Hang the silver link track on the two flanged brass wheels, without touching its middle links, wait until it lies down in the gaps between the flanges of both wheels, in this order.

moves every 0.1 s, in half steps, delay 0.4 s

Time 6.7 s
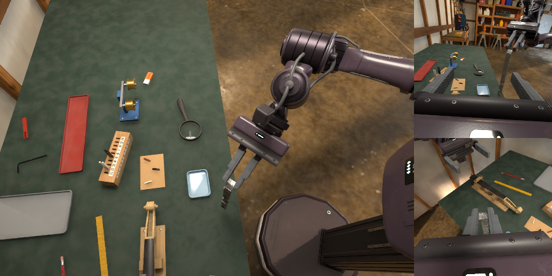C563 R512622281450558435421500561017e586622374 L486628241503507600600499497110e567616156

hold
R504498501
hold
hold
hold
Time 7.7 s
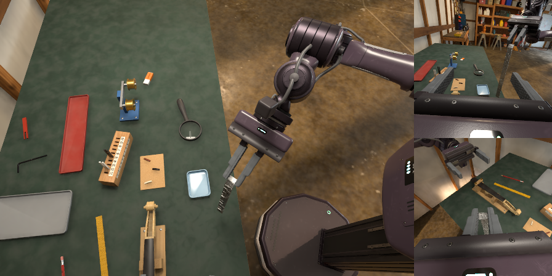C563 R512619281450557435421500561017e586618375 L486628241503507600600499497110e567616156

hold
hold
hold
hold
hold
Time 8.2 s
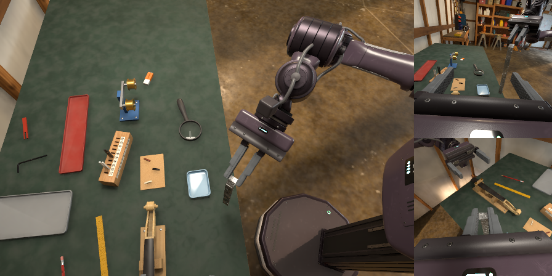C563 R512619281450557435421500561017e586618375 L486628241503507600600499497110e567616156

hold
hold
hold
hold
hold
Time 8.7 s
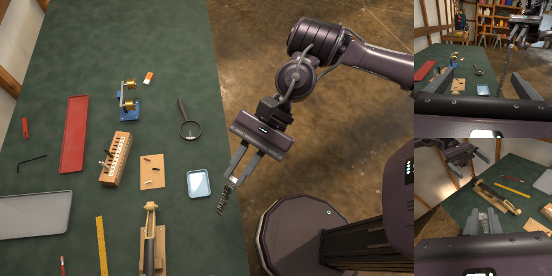C563 R512619281450557435421500561017e586618375 L486628241503507600600499497110e567616156

hold
hold
hold
hold
hold
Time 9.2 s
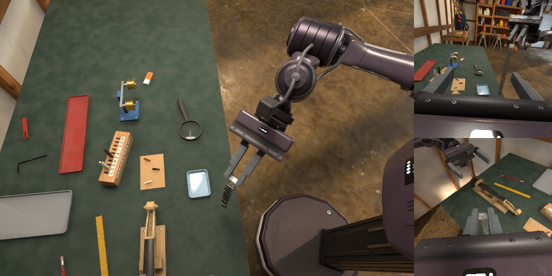C563 R512619281450557435421500561017e586618375 L486628241503507600600499497110e567616156

hold
hold
hold
hold
B502496502
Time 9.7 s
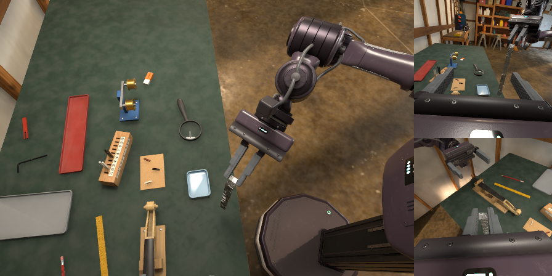C563 R512619281450557435421500561017e586618375 L486628241503507600600499497110e567616156

B507490504
B512484507
B517477510
B521470514
B525465516
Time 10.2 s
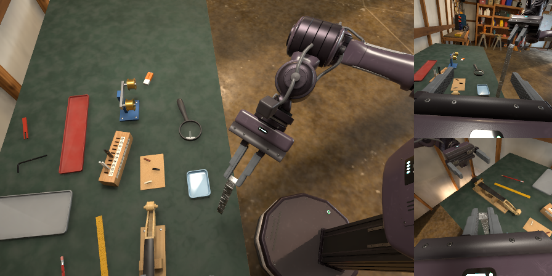C563 R512619282450557435421500561017e585618376 L486628241503507600600499497110e567616157

B529460518
B532456520
B535452522
B537449523
R503498503 B539447524
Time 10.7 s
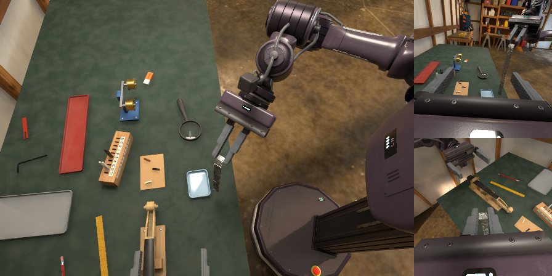C563 R506619295453557433418500557017e576618390 L482628253498507600600499502110e567616170

B540445525
B541444526
B540445525
B540446525
B538448524
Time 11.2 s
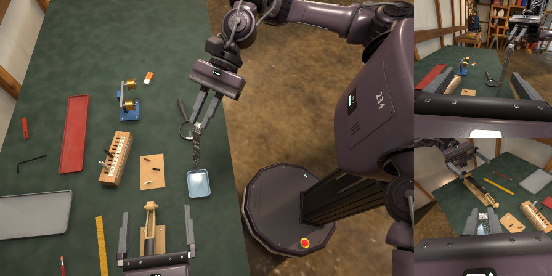C563 R492619318460557428413500549017e551618422 L472628274488507599599499512110e565616203

B536450523
B534454521
B531458519
B527463517
B523468515
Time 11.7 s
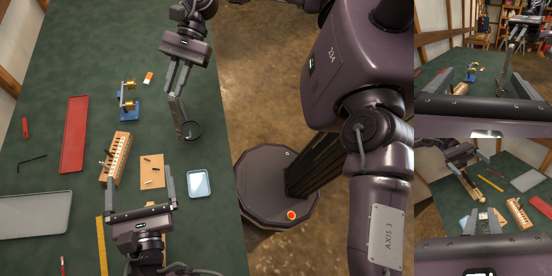C563 R478619337467557425409500541017e530618443 L462628292480507598598499520110e562616226

B518474512
B514480509
B509487506
B505493503
hold
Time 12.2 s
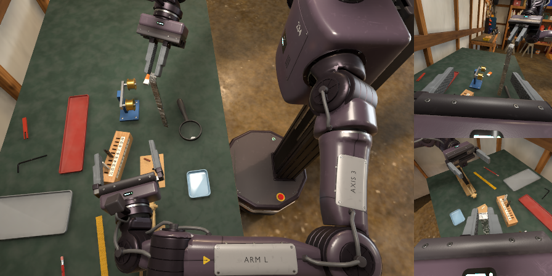C563 R466619351472557423406500535017e509618461 L453628305473507596596499527110e557616247

hold
hold
hold
hold
R502498504
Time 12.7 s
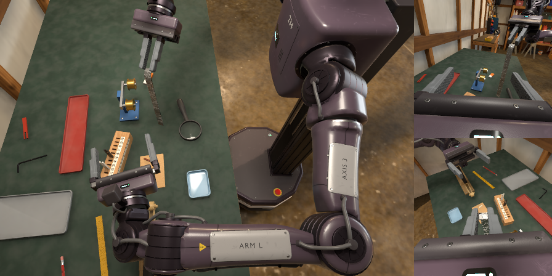C563 R463619354473557423406500533017e503618467 L451628308472507596596499528110e555615253

hold
hold
hold
hold
hold
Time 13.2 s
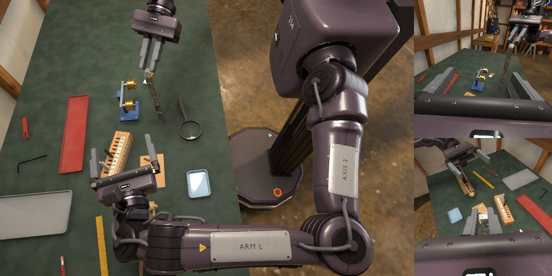C563 R463619354473557423406500533017e503618467 L451628308472507596596499528110e555616253

hold
hold
R494500504500496500500
R484502504502492500500
R472504504504488500500
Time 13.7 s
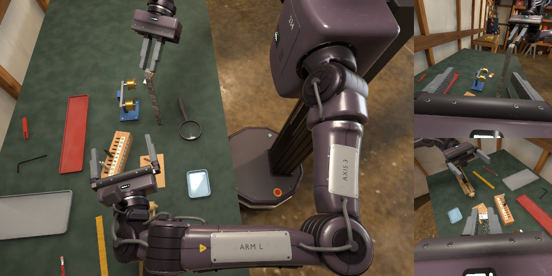C563 R463619354473557423406500533017e503618467 L451628308472507596596499528110e555616253

R464506506506486500500e492474490
R454506511506482500500e490456490
R446506513506478500500e486450478
R442508513508476500500e484436466
R442510515508476500500e483430448 L506498502
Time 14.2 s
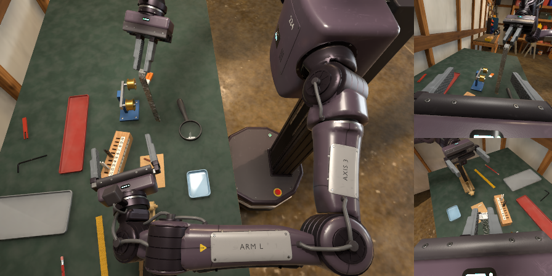C563 R458620355479559422403500526017e503616465 L451628308472507596596499529110e555616253

R446506515508478500500e487430440 Le494502502
R456508515508480500500e491434432
R466504514506486500500e497444436
R476496510502492500500
R486498510502494502500
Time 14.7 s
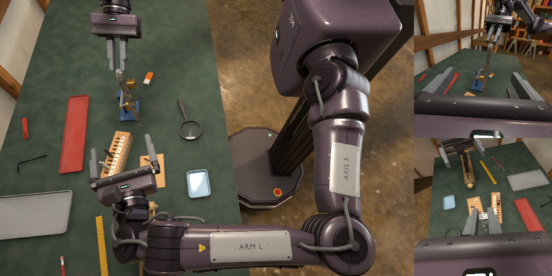C563 R442622357497565424400500504017e499601458 L451627308472507596596499529110e555614253

R494500508
hold
hold
hold
hold
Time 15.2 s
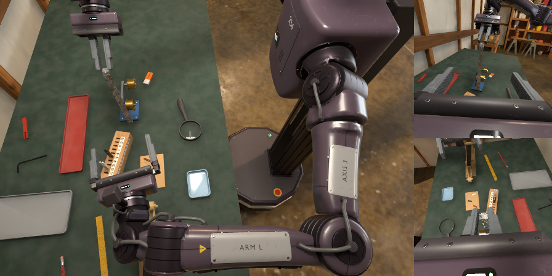C563 R434624360505568427400500493017e498588443 L451628308472507596596499528110e555616253

hold
hold
hold
hold
hold
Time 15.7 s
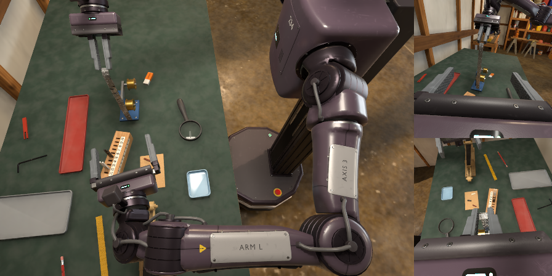C563 R433624360505568427400500493017e498588443 L451628308472507596596499528110e555616253

R512498504500498500500e500498502
R518498506e502496514
R524498514500498500500e504496528
R528498522498498498500
R519500538496498498500
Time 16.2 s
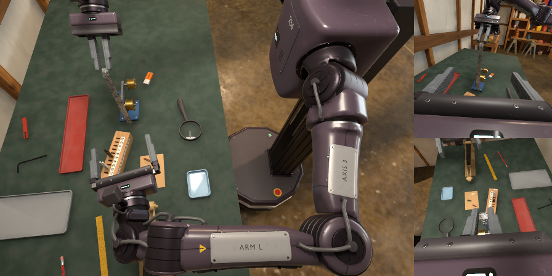C563 R434624359505568427400500493017e498588443 L451628308472507596596499528110e555616253

R505504554496498500500
R499510566494498500500
R499516572494500498500
R499522572494500500500
R501524564494500500500
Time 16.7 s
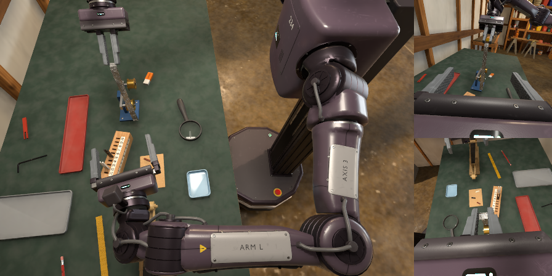C563 R438624366507567426400500491017e500588453 L451628308472507596596499528110e555616253

R501524550494500500500e510506526
R501520538e506502516
R502514524498500500500
R502510516
hold
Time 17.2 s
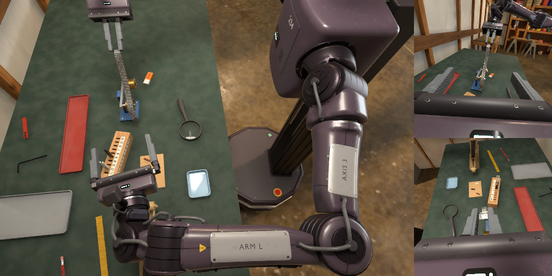C563 R436630384507563423400500491017e503593466 L451628308472507596596499528110e555616253

hold
R504498502
hold
hold
hold
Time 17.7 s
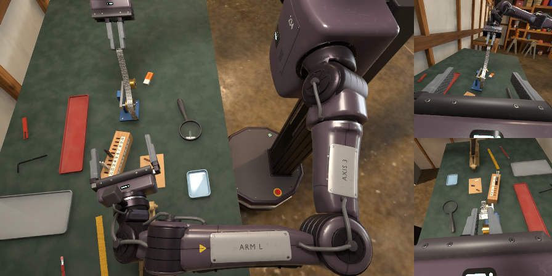C563 R436633389507562422400500491017e504594470 L451628308472507596596499528110e555616253

hold
R502498502
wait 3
R504502506498500500500
R502506514
R502514522498502502500
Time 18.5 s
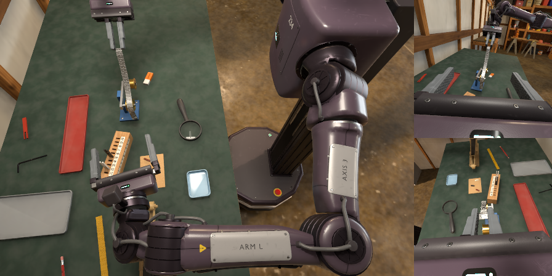C563 R435633389507562422400500491017e504593470 L451628308472507596596499528110e555616253

R502520526498502502500
R502518522
R502512514498500500500
R504506508
R504500504
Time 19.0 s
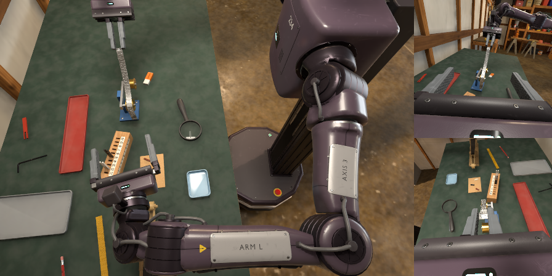C563 R435635391506561421400499491017e505595472 L451628308472507596596499528110e555616253

hold
hold
hold
R504504506
R502510510
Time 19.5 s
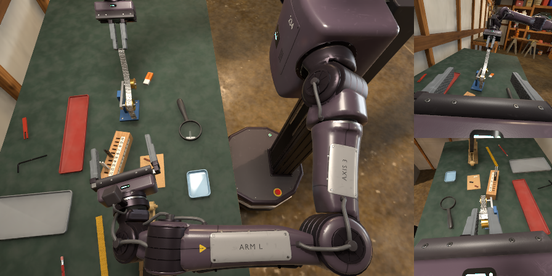C563 R435638394506560420400499492017e506597474 L451628308472507596596499528110e555616253

R502518518
R502528526498500500500
R502544530496500500500
R500556534496500500500
R500566532496500500500
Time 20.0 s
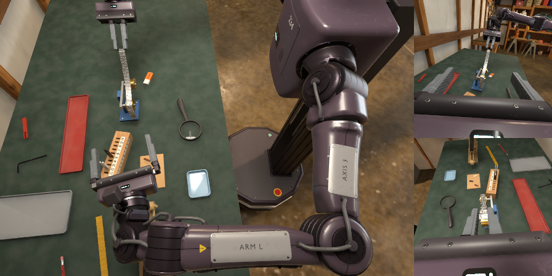C563 R435640395506560420400499492017e506597474 L451628308472507596596499528110e555616253

R500572526496500500500
R502578518496500500500
R504580508494500500500
R504578496492500500500
R506570484492500500500
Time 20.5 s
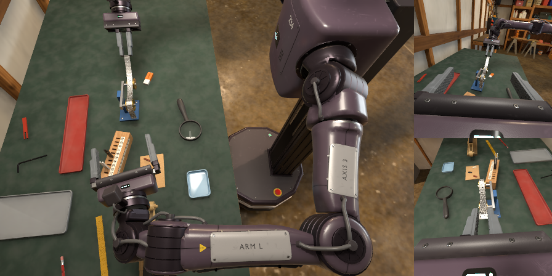C563 R434655403506558418400499492017e507603476 L451628308472507596596499528110e555616253

R506554476492500500500
R506536474492500500500
R506520480494500500500
R506510486
R504502492
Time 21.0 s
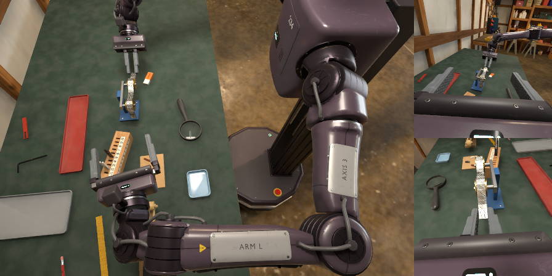C563 R434676402507552415400499492017e506614474 L451628308472507596596499528110e555616253

hold
hold
R504498500498500500533
hold
R504498500
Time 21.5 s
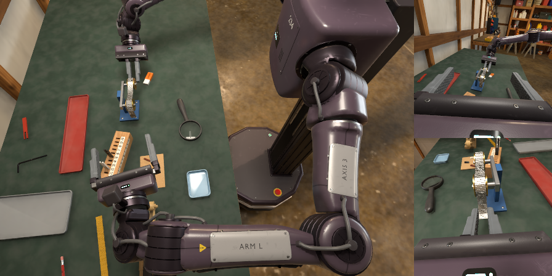C563 R435680398507549413400499492017e505619471 L451628308472507596596499528110e555616253

hold
hold
hold
hold
hold
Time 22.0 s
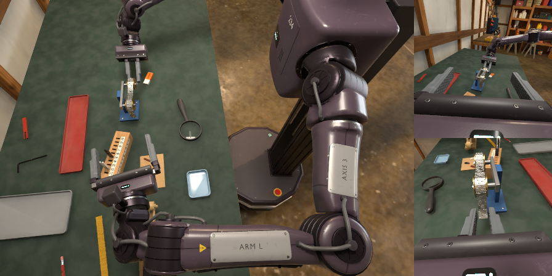C563 R435680398507548413400499492029e505619471 L451628308472507596596499528110e555616253

hold
R502494510
R502488520502500500500
R500478532504500502500
R501464542506500502500
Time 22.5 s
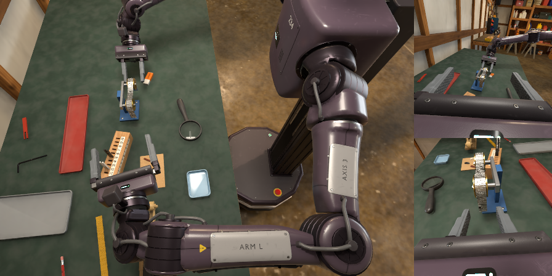C563 R435680398507549413400499492050e505619471 L451628308472507596596499528110e555616253

R501446548508500500500
R501430546508498500500
R502432536508498498500e496454496
R502442524506500498500e494466492
R502460514504500500500
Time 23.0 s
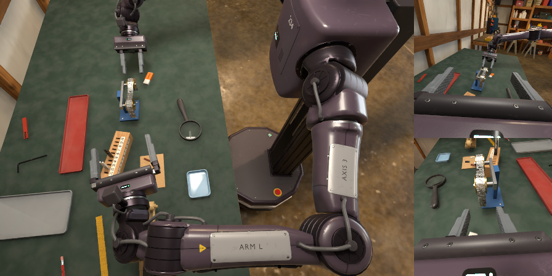C563 R434674405506552415400499492050e506615474 L451628308472507596596499528110e555616253

R504474510
hold
hold
hold
hold
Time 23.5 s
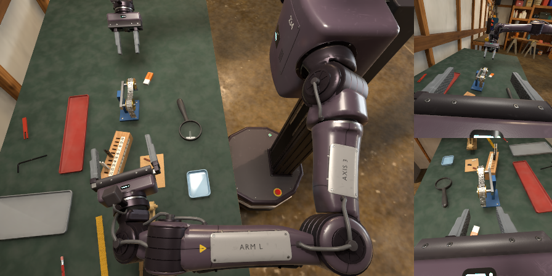C563 R433659413507557418400500491050e507604477 L451628308472507596596499528110e555616253

hold
R504498502
hold
hold
hold
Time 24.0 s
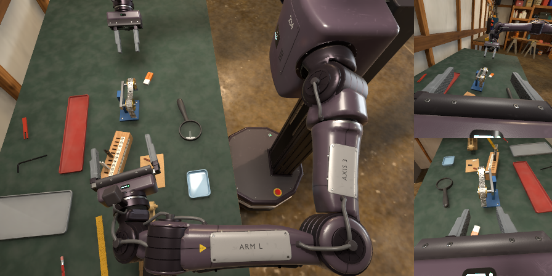C563 R433658413507557418400500491050e507603477 L451628308472507596596499528110e555616253

hold
hold
hold
hold
hold
